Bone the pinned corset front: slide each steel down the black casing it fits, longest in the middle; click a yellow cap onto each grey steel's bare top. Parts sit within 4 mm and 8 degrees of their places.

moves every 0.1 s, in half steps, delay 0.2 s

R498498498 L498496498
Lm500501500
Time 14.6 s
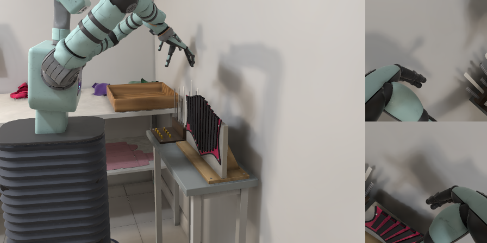C517 R497555624500600500598500518080t513490603i518589604m503590605e454494549 L485549706500600500402500482081t513510603i518411604m503411605e408538741

Li498500500m500516499
Li496500500m500537488
Li496500500m501547468
Li497500500m502536463
Lm501517472
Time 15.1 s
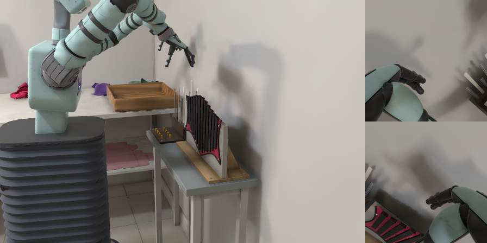C517 R497555624500600500598500518080t513490603i518589604m503590605e454494549 L485549706500600500402500482069t513510603i515411604m504447593e408538741

hold
Lm500502494
Lm500500496
R496490496 L496492496e502494498
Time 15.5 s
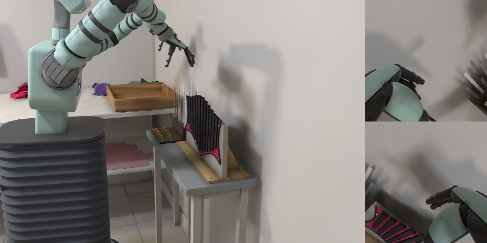C517 R497555624500600500598500518080t513490603i518589604m503590605e454494549 L485549706500600500402500482061t513511603i513411604m505464565e408538741

R496478496e500490498 L494478495e492474497
R494464497500500498500e500480498 L494462497500500498500e488454497
R494454497e498472498 L494452497e488446495
R496446496e496466500 L494446495e495444493
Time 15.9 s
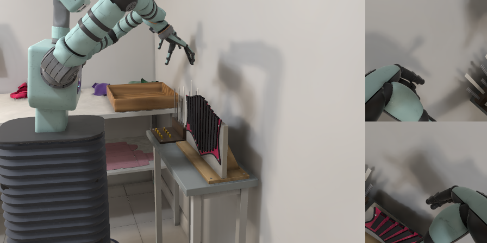C517 R496552624500600500598500518080t513490603i518589604m503590605e454492548 L484546706500600500402500482061t513511603i513411604m505463563e407535741

R498450496e496466500 L498450496e499450492
R500458498e498466502 L500456498e499456494
R500460498e498466502 L500458498e497456494
R500458498e496464502 L500458498e497454494
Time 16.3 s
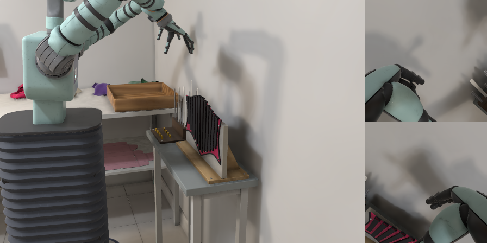C517 R496540624501600500598499518080t513490603i518589604m503590605e452483548 L484534706500600500402500482061t513511603i513411604m505463563e404520740

R498460498e498466502 L498460498e498458496
R498460498e500466502 L498458496e498458496
R498460498e500464502 L498458498e498454496
R498458496e500464502 L500458498e498452496
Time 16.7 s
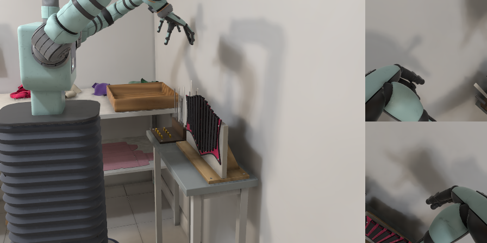C517 R496532624500600500598500518080t513490603i518589604m503590605e451475548 L484525706500600500402500482061t513511603i513411604m505463563e403510739

R500464496e502466502 L500462498e498456496
R500476498e504474502 L500474496e498464498
R500490498 Le500480498
hold
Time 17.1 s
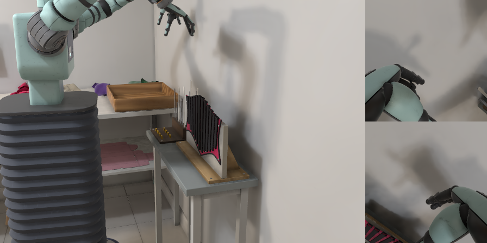C517 R496524624500600500598500518080t513490603i518589604m503590605e451467549 L484518706501600500402500482061t513511603i513411604m505463563e402500738

hold
L498494498500500500500
hold
Lt500498501i500502501
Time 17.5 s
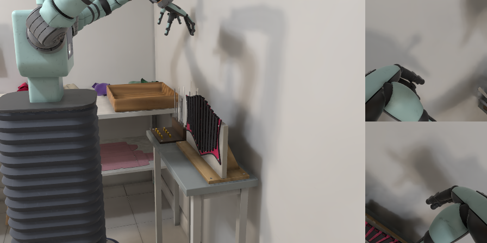C517 R497525624500600500598500518080t513490603i518589604m503590605e451467549 L485518706500600500402500482061t513511603i513411604m505463563e402500738

L488494495t500493501i500507501
L478496494t500488501i500511501
L461496490t500488501i500512501
L443496489i500508499
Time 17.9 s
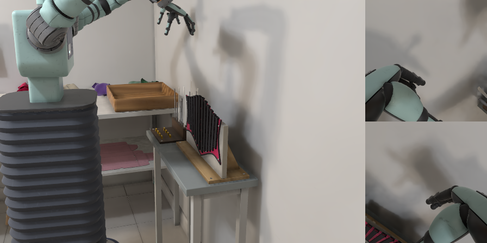C517 R496525624501600500598499518080t513490603i518589604m503590605e451467549 L483518706500600500402500482053t513506604i513418606m505463563e400500739

L435494488t500494499i500508499
L435494486t500497498i500510499
L449494487500500502500t500493499i500512500
L469496491t500490500i500512500
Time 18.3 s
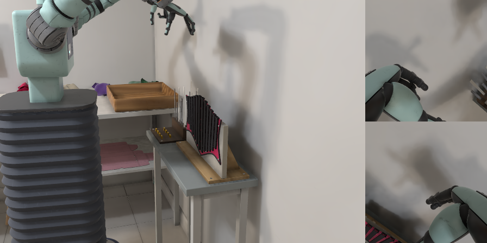C517 R496524624501600500598499518080t513490603i518589604m503590605e451467549 L470518703501600500402501482036t513495605i513430605m505463563e389497741

R500496496500500502500 L486496495t500489500i500511500
Lt500489500i500504500
Lt500490500i500504500
Lt500499499i500504499
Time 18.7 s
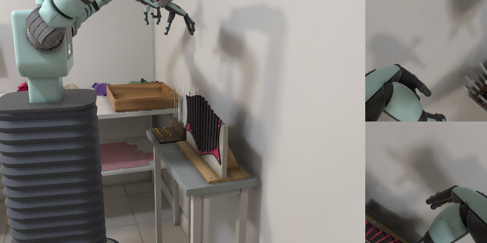C517 R496524624500600500598500518080t513490603i518589604m503590605e451467549 L466518703500600500402500482020t513485605i513442605m505463562e386496742

Lt501489497i502516496m500500498
Lt499497500i499501500m501500500
L496494496t500492499i500504499
R498498498 L495492493t499504501i498493502m500500501
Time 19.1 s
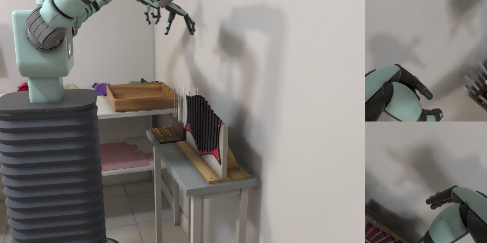C517 R496524624500600500598500518080t513490603i518589604m503590605e451467549 L466518703500600500402500482005t513475603i514452603m505463561e386496742

Lt500499500i500499500
Lt500502501i500496501
Li500498501
hold
hold
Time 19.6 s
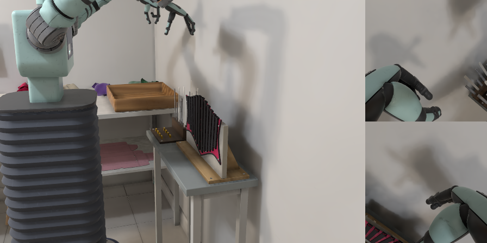C517 R497524624500600500598500518080t513490603i518589604m503590605e451467549 L466517702500600500402500482008t513475604i513447605m505463562e386496742

B501496500
B504487499
B508475498
R505500484502500500500 B512464497
B515455497
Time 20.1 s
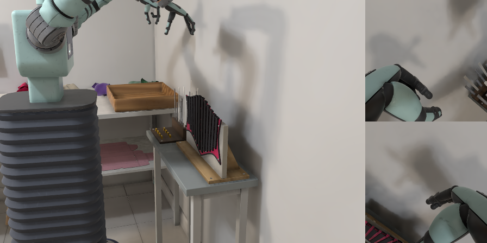C517 R497524622500600499598500518080t513490603i518589604m503590605e454467543 L466518700500600499402500482009t513476604i513446606m505463562e390496736

B517448496
B519442495
B519440495
B519440496
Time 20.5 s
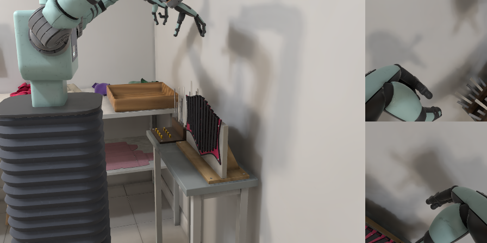C517 R510525599500600500599500517080t513490603i518589604m503590605e464467521 L480517677500600500401500483009t513476604i513446606m505463562e403496715

B518443496
B517449496
B515455496
R496496504 B511464497
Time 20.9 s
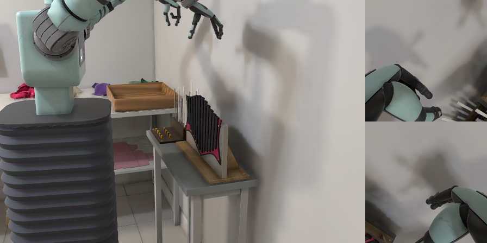C517 R520525576500600500599500515080t513490603i518589604m503590605e473467503 L491517655500600500401500484009t513476604i513446606m505463562e412496697

B508476498
B504488499
hold
hold
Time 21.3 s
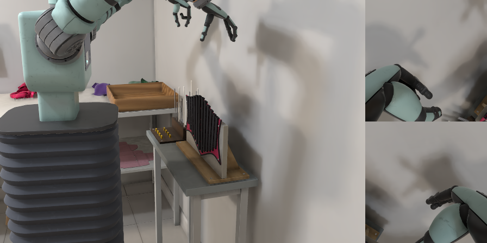C517 R529525558499600501599500515080t513490603i518589604m503590605e480467487 L500517638499600501401500485009t513476604i513446606m505463562e421496682

R496496506
hold
hold
hold
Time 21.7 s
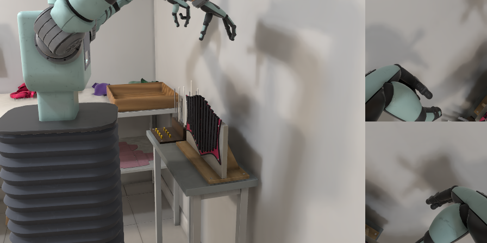C517 R527524561500600500599500515080t513490603i518589604m503590605e480467486 L499518640500600499401500485009t513476604i513446606m505463562e422496681

hold
hold
hold
hold
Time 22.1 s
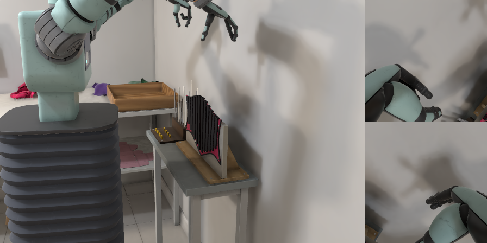C517 R529525559500600500599500514080t513490603i518589604m503590605e480467486 L500517638500600500401500485009t513476604i513446606m505463562e422496681

E510501
E536505
E568510
E593513
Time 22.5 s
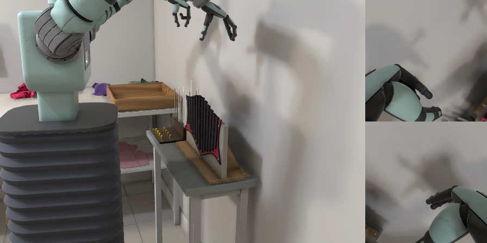C517 R528524560500600500599500515080t513490603i518589604m503590605e480467486 L500517639500600500401500485009t513476604i513446606m505463562e422496681

E600514
E586512
E556508
hold
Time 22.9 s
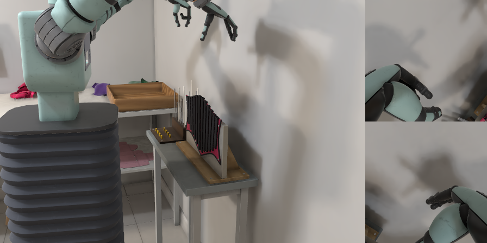C517 R528524559500600500599500515080t513490603i518589604m503590605e480467486 L500517639500600500401500485009t513476604i513446606m505463562e422496681

hold
hold
hold
hold
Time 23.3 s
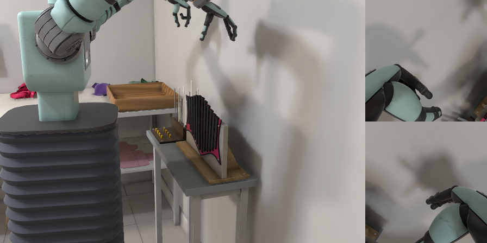C517 R528524560500600500599500515080t513490603i518589604m503590605e480467486 L500517639500600500401500485009t513476604i513446606m505463562e422496681

hold
hold
L498500496
L500510490504504501500e512512501
L501524484506508502500e522522500
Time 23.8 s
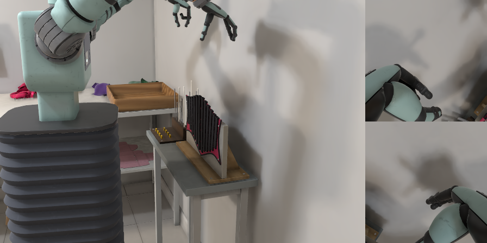C517 R528524560500600500599500515080t513490603i518589604m503590605e480467486 L500518639500600500401500485009t513476604i513446606m505463562e422496681

L501536481508508503500e528536502
L499546477508510503500e532552503
L494556477506512502500e529568503
Re502502501 L491560482506510499500e524586504
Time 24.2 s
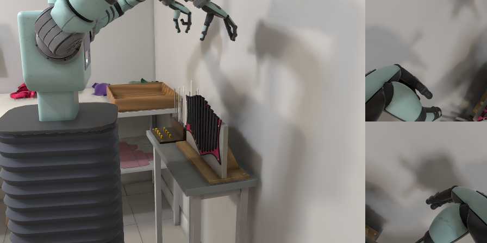C517 R528524560500600500599500515080t513490603i518589604m503590605e480467486 L500526635498600505400498492009t513476604i513446606m505463562e427504682

L486560488502506497500e516600501
L481560496499502494500e500610500
L476558510496494492500e483618496
L469554524494486491500e467616492
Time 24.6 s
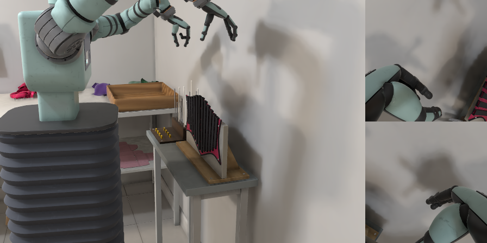C517 R528524560500600500599500515080t513490603i518589604m503590605e480467486 L498540633501600506400501497009t513476604i513446606m505463562e429525682

L461552539495480494500e450610488
L457546548496474495500e444598483
L454540553499472494500e436582480
L454536553499472497500e436566480
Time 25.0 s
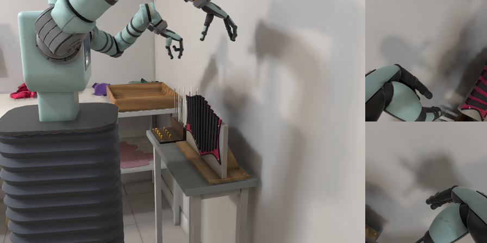C517 R528524560500600500599500515080t513490603i518589604m503590605e480467486 L490551642507600502402507483009t513476604i513446606m505463562e419549680

L455526547501474498500e444548483
L463518535503478499500e457532488
L475510522502486501500e474516492
L490502508e489504498
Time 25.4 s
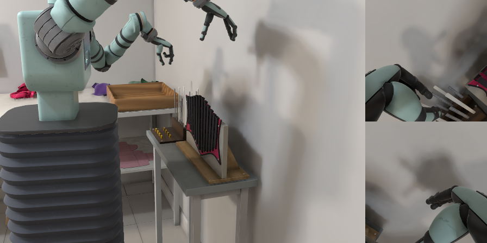C517 R528524560500600500599500515080t513490603i518589604m503590605e480467486 L481558653509600503407509464009t513476604i513446606m505463562e406561675

hold
L499498497
hold
hold
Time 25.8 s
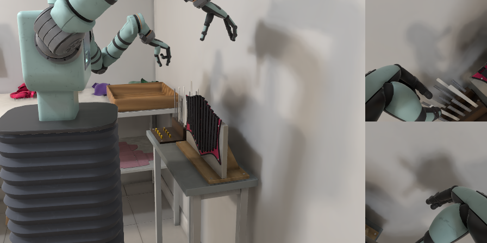C517 R528524560500600500599500515080t513490603i518589604m503590605e480467486 L480559654508600503408509462009t513476604i513446606m505463562e404562675

hold
hold
L499498497
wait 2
R493498485 L508496498
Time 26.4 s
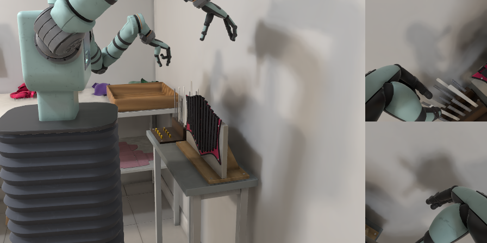C517 R528524560500600500599500515080t513490603i518589604m503590605e480467486 L480559654508600503408509462009t513476604i513446606m505463562e404562675

R489498470 L523496501
R482496449 L545496505
R473496426 L563496507501498498500e557508488
R469498411 L569500509e561516479
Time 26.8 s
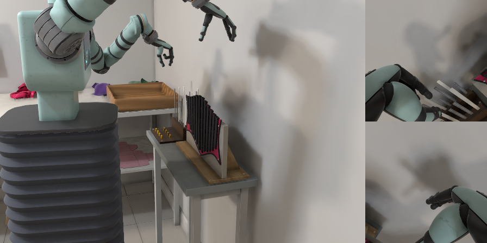C517 R526524554500600500599500515080t513490603i518589604m503590605e479466480 L486559655508600503408508462009t513476604i513446606m505463562e409561675

R465498403 L565510508501500498500e551522475
R464496400 L549528507
R465496400 L531544504
R466496401 L516558501
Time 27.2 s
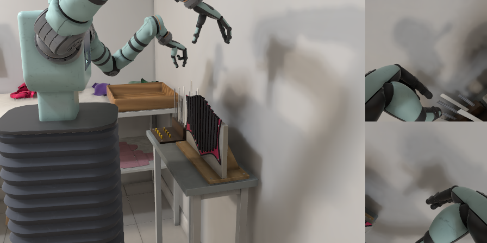C517 R520525536501600501599499515080t513490603i518589604m503590605e473467465 L499562657508600503408508461009t513476604i513446606m505463562e419564672

R467498400 L504564501
R470498399 L498550499
R473496399 L497530498
R476498398 L498514499
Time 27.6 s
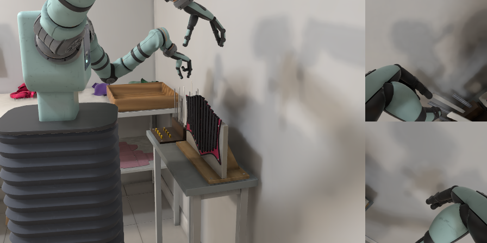C517 R513524512501600501599499515080t513490603i518589604m503590605e457475441 L502576658508600503408509461009t513476604i513446606m505463562e416572665

R476498401 L498502499
R479498408
R482498417
R485498441
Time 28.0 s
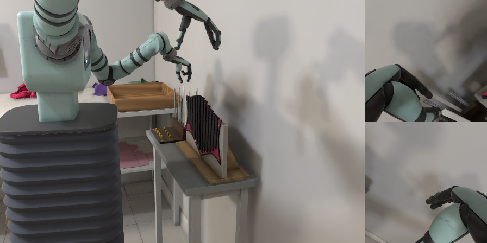C517 R508525491500600501599500515080t513490603i518589604m503590605e441488427 L502578658509600504408509461009t513476604i513446606m505463562e415573665

R491496464
R496496485
hold
hold
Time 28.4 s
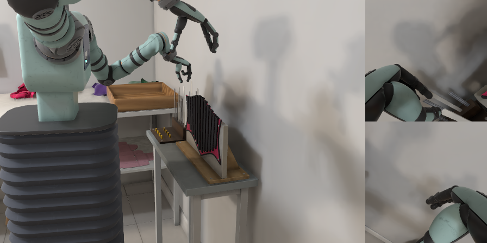C517 R506525482500600501599500515080t513490603i518589604m503590605e434493423 L502578658509600504408509461009t513476604i513446606m505463562e415573665

hold
hold
hold
R495494497 L497496501
R494492498 L498498503
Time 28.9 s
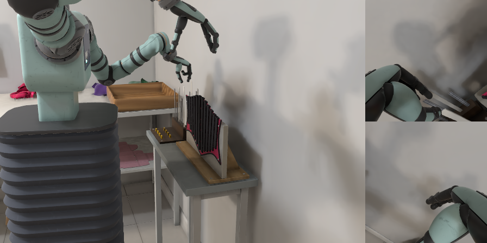C517 R506525482500600500599500515080t513490603i518589604m503590605e434493423 L502578658508600504408509461009t513476604i513446606m505463562e415573665

hold
R497496501
hold
hold
L498506499
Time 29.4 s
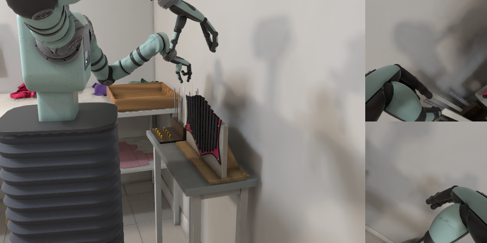C517 R506524481500600500599500515080t513490603i518589604m503590605e434494423 L502578658508600504408509461009t513476604i513446606m505463562e415573665

L497518501
L497526501
L497530501
L497528501
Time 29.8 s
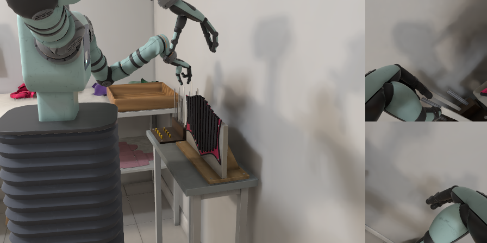C517 R506524481500600500599500515080t513490603i518589604m503590605e434494423 L502582658508600504408509461009t513476604i513446606m505463562e413575664

L497522501
L498512499
hold
hold
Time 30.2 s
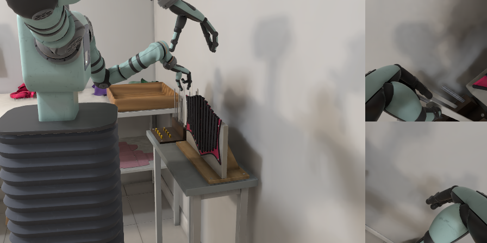C517 R506524481500600500599500515080t513490603i518589604m503590605e434494423 L502587658508600504408509461009t513476604i513446606m505463562e411577662

L497496501t500497500i500504500
Lt500495500i500506500
Lt500495500i500506500
Lt500495500i501507500
Lt500495500i501507499
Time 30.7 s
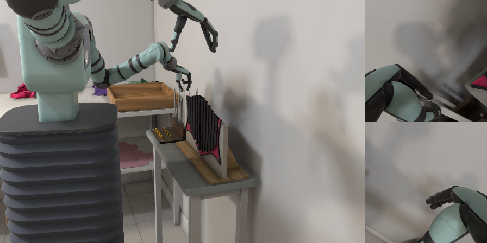C517 R506524481500600500599500515080t513490603i518589604m503590605e434493423 L502587658508600504408509461005t513474605i513449606m505463562e411577662

Lt500495500i501506499
Lt500495500
Lt500498499
L497496501t500495498i501507498m500500498
